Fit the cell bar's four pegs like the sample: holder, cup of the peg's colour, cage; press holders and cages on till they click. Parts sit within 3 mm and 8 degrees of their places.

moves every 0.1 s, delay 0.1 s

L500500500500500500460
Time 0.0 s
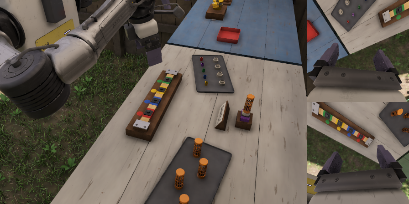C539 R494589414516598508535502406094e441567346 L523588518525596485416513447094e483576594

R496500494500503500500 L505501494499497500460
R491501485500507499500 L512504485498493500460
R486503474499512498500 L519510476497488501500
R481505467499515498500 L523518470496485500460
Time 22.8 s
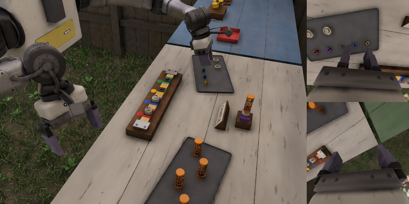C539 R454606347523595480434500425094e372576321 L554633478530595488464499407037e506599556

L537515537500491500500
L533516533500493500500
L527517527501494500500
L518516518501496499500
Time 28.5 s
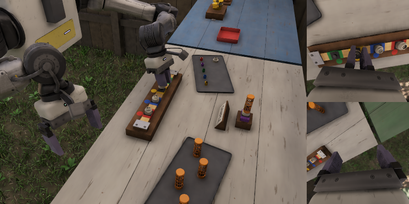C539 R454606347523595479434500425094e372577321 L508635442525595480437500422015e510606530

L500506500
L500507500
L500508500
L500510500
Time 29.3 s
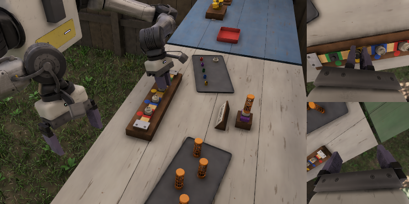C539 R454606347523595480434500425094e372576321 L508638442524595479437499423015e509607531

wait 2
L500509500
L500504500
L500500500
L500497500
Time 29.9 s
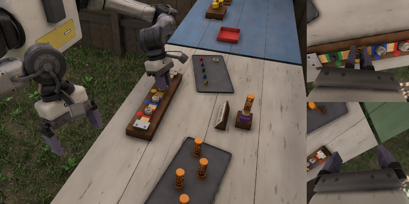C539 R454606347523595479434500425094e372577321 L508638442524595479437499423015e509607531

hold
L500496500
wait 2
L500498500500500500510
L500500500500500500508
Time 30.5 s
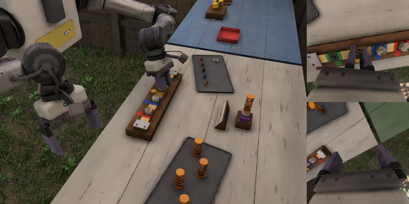C539 R454606347523595479434500425094e372577321 L508638442525595480437500422015e509607531

hold
hold
hold
hold
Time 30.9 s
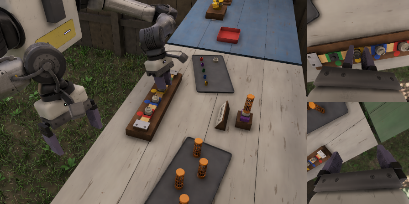C539 R454606347523595479434500425094e372577321 L508637442525595479437500422023e509607531

hold
L500489500500500500513
L502477502500499500500
L512473512500497500500
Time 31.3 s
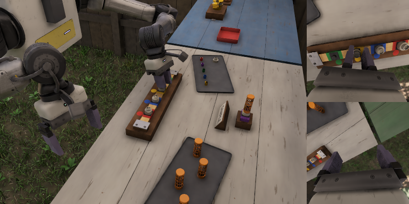C539 R454606347523595479434500425094e372577321 L508634442525595479437500422023e510607531

L523479524500495500500
L532487534500493500500
L535495539500492500500
L537500539500491500500e494491537
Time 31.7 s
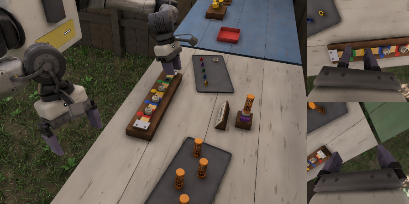C539 R454606347523595480434500425094e372577321 L518627453526595481443500418036e510601539

L537502538500491500500
L537503539500491500500
L537505539500491500500
L536506539501491500500
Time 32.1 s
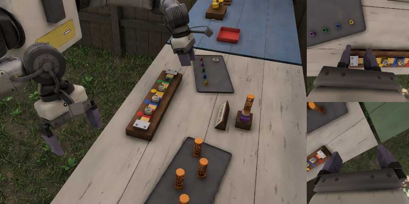C539 R454606347523595480434500425094e372577321 L533628469528595485455499411036e507598554

L536507539501491500500
L536508538500491500500
L536509538500491500500
L536510539500491499500
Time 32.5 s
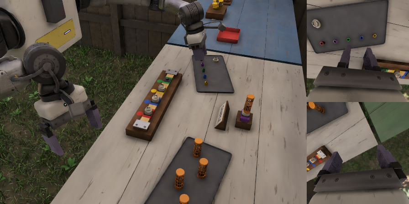C539 R454606347523595480434500425094e372577321 L549631485529595489467499406036e503598564

L536511538500492499500
L536513538500492500500
L535515537500492500500
L531516533500492500500
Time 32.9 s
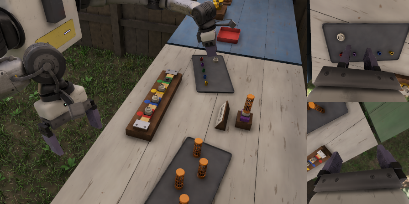C539 R454606347523595480434500425094e372577321 L564636502530595493478499402036e500598569

L525517527501494499500
L516516517501496499500
L509514509
L504508503500499500500
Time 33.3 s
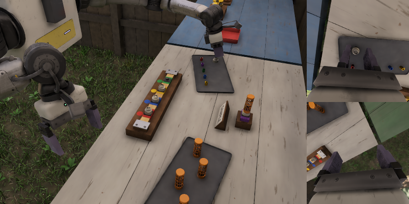C539 R454606347523595480434500425094e372577321 L573643512531595496486500401036e499599570

hold
hold
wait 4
L499505500
L499509500500500500490
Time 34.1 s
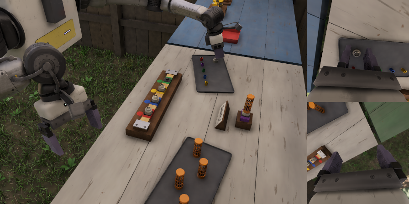C539 R454606347523595479434500425094e372577321 L574644512531595496487500401036e499600570

L499510500
L500507499
hold
hold
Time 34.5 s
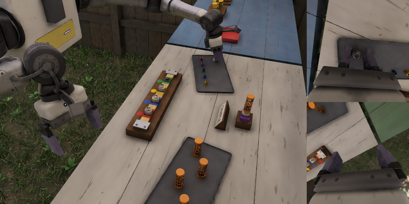C539 R454606347523595479434500425094e372577321 L573647512531595496487500401029e499601570

L500500501500500500494
hold
hold
L500501500
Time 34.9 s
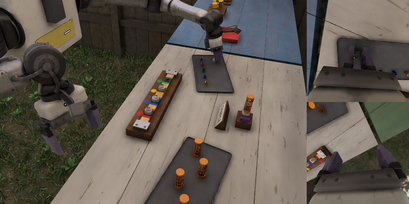C539 R454606347523595479434500425094e372577321 L573648512531595496487500401020e499601570

L500502500500500500488
L500502500
hold
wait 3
L494492495500501500500
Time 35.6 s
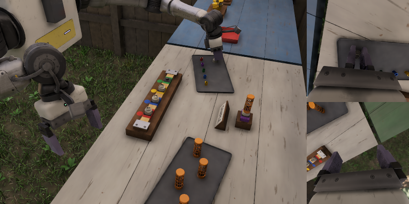C539 R454606347523595479434500425094e372577321 L573648512531595496487500401015e499601570

L488483489500502500500
L479478481500504500500e501490503
L471479474500506500500
L465481468500507500500
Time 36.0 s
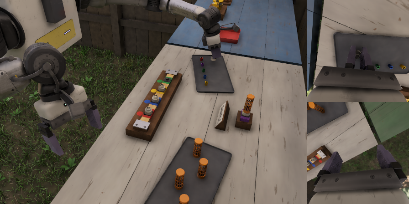C539 R454606347523595480434500425094e372577321 L569642508531595495484500401015e499599571

L462484466500508501500
L461486464500509501500
L461488464499509501500
L460490464499508500500
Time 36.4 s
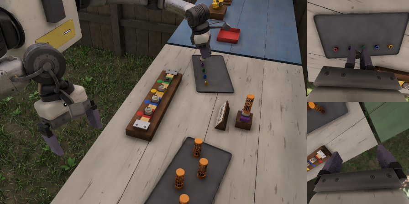C539 R454606347523595479434500425094e372576321 L553635494531595492472500404015e500598569

L460491464500508500500
L460493464500508500500
L460494464500508501500e510501478
L460497463500508501500
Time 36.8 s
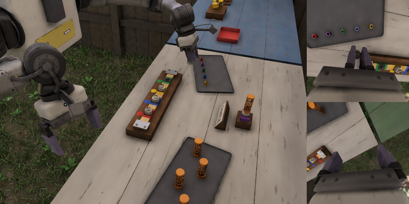C539 R454606347523595479434500425094e372576321 L536631479530595488461500408015e503599563

L461499464500509500500
L464504467500508500500
L469507473500506500500
L479510482500504501500
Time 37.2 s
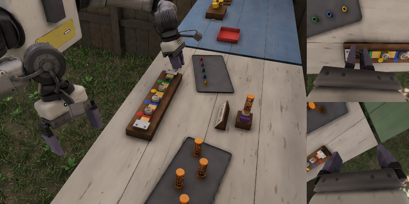C539 R454606347523595479434500425094e372576321 L520631464528595484450500413015e507601552

L489510490
L496507496500501500500
L499503499500501500500
hold
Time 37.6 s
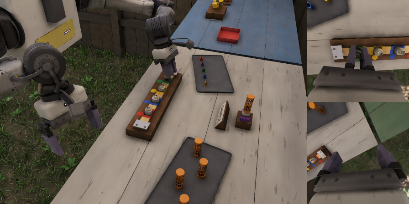C539 R454606347523595479434500425094e372576321 L514635459527595483447500415015e508605547

hold
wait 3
L500501500
L500503500
L499505501
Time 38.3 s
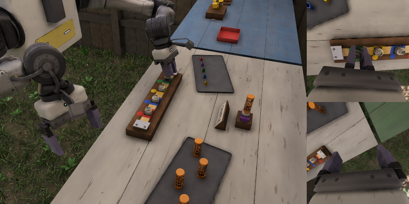C539 R454606347523595479434500425094e372576321 L514635459527595483447500415015e508605547

L499506501
L500507500
L500508500
L500510500
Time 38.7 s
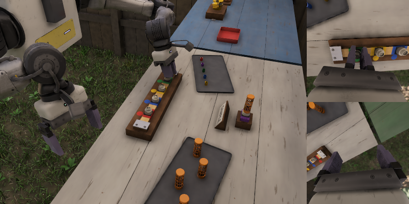C539 R454606347523595479434500425094e372576321 L514637459527595483447500415015e507606547

L500512500
L500514500
L500515500
L500516500
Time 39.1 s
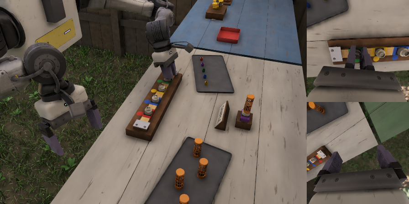C539 R454606347523595479434500425094e372576321 L514638459526595483447500415015e507606547

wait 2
L500509500
L500504500
L500500500
L500497500
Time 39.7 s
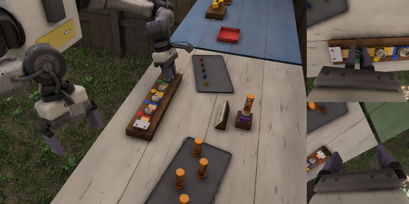C539 R454606347523595479434500425094e372577321 L514638459526595483446500416015e507606547

hold
L500496500
hold
hold
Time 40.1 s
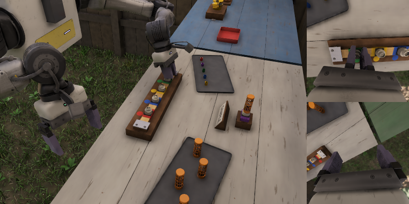C539 R454606347523595479434500425094e372576321 L514638459527595483447500415015e507606547

L500498500500500500510
L500500500500500500508
hold
hold
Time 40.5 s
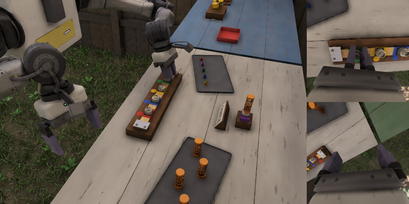C539 R454606347523595479434500425094e372576321 L514637459527595483447500415021e507606547

hold
hold
hold
hold
L501489501500500500505
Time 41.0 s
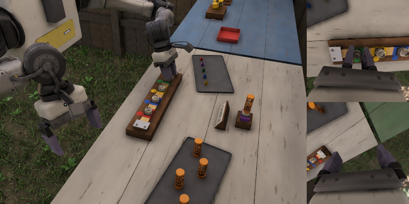C539 R454606347523595479434500425094e372576321 L514638459527595483447500415023e507606547

L503478504500499500500
L512474515500497500500
L520478526500494500500e498483524
L527486536500492500500e494483531
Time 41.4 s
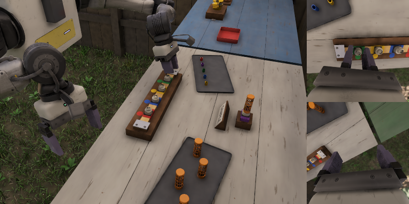C539 R454606347523595479434500425094e372576321 L516630461527595484448500414028e508603549

L530494540500491500500
L532500541500491500500
L532504541500491500500
L531508541500491500500
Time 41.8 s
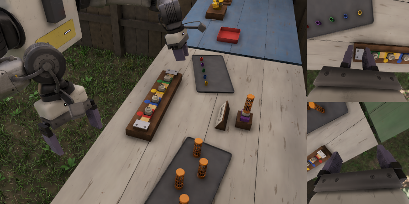C539 R454606347523595480434500425094e372577321 L528627477529595487459500409028e504597563

L531511541500490499500
L531513541500491499500
L530514540500491500500
L530517539500491500500
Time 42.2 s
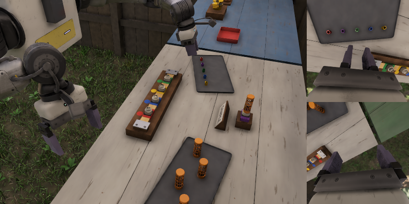C539 R454606347523595480434500425094e372577321 L541631494531595491472500404028e498597574

L529519537500491499500
L525521533500493499500
L520520527500494500500
L513518517501496500500
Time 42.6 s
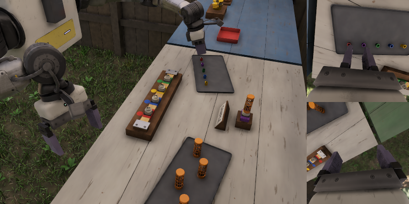C539 R454606347523595480434500425094e372577321 L553639510532595494484499401028e493597580

L507514508
L502509503
hold
hold
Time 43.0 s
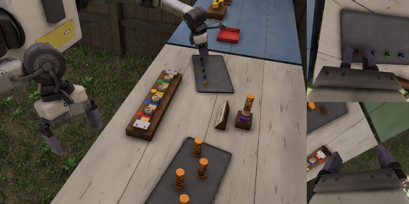C539 R454606347523595479434500425094e372577321 L557645515532595496487500401028e492599581

hold
hold
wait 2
L500505499
L500509499500499500492
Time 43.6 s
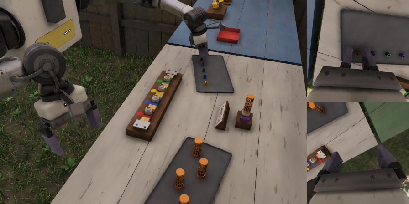C539 R454606347523595479434500425094e372577321 L557645515532595496487500401028e492599581

L499511499
L499510500
L500506500
hold
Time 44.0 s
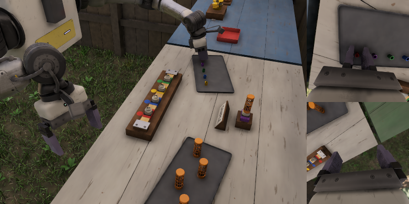C539 R454606347523595479434500425094e372577321 L557649515532595497488500401020e492600581

hold
L500500500499501500489
hold
L500500500500500500500
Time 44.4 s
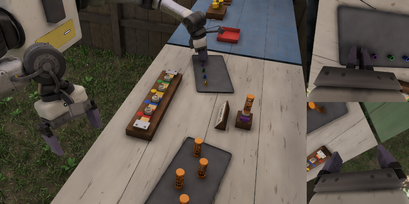C539 R454606347523595479434500425094e372577321 L557649515532595495487499401012e492600581

hold
hold
hold
L495492493500501500500e503493499
L490483483500503500500e505494496
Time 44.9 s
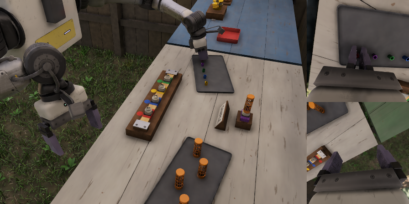C539 R454606347523595479434500425094e372577321 L557649515532595496487500401011e492600581

L484479471500506500500e507497492
L478482462500508500500e511500485
L474484456500509500500
L472486453500510500500
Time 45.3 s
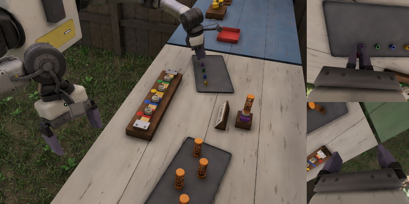C539 R454606347523595479434500425094e372577321 L550642504532595493480500402011e495599577

L472487451500510500500
L472488451500510500500
L472490451500510501500
L471491451500510501500
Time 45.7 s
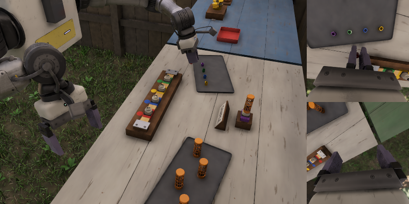C539 R454606347523595479434500425094e372577321 L539636484531594489466500406011e501601567

L471491451500510500500
L471492451500510500500e514500460
L471493451499510500500
L471493451499510500500
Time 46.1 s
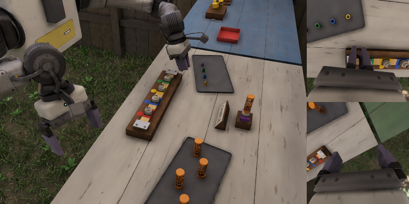C539 R454606347523595479434500425094e372576321 L526632463529595485453500412011e507602550

L470494451500510500500
L471495451500510500500
L471496450500510500500
L471497450500510500500
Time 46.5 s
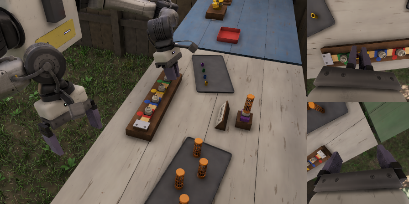C539 R454606347523595479434500425094e372576321 L514630442526595481440500420011e511603531

L470498450500510500500
L471500452500510500500
L474503456499509501500
L478506463499508501500
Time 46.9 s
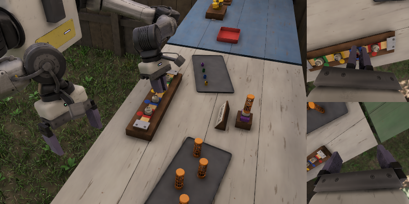C539 R454606347523595479434500425094e372576321 L502629421523595477429500429011e510603509

L484509475500506500500
L491509485
L496506494500501500500
hold
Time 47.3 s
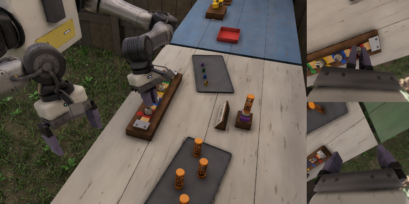C539 R454606347523595479434500425094e372576321 L495632409521595476424500435011e507604498

hold
hold
hold
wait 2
L500502500
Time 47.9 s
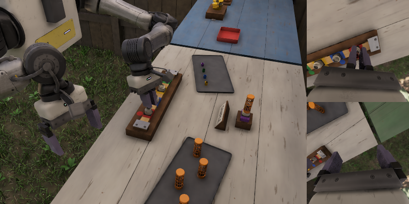C539 R454606347523595479434500425094e372576321 L494633409520595475423500436011e507604498

L500504500
L500505500
L501505500
L501504500
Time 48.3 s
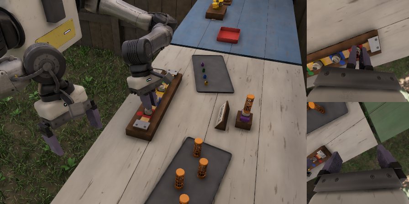C539 R454606347523595479434500425094e372576321 L494634409520595475423500436011e507605498

L500503500
hold
hold
L500500500
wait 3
L500500500500500500507
L500501500
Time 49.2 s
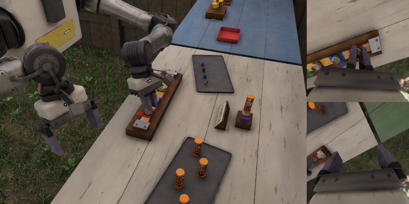C539 R454606347523595479434500425094e372576321 L495635409520595475423500436011e507606498

hold
L500502500
hold
L500500500
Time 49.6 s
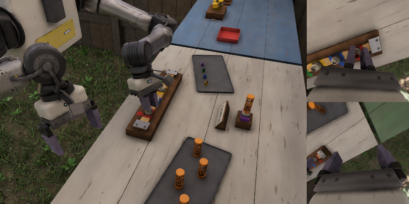C539 R454606347523595479434500425094e372576321 L495636409520595475423500436018e506606498

hold
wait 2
L500487500500500500510
L502476502
L513473514499497500500
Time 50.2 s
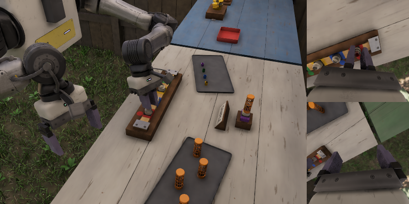C539 R454606347523595480434500425094e372576321 L495632409521595475423500436018e507605498

L525481528500494500500
L533490538500491500500
L537498541500491500500
L538503542500490500500
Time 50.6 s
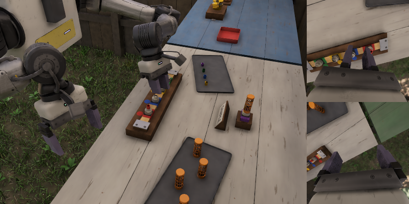C539 R454606347523595480434500425094e372576321 L505625421523595477430499429028e510601507

L538505542501490500500
L538507542501490500500
L538509542500491500500
L537510542500491500500
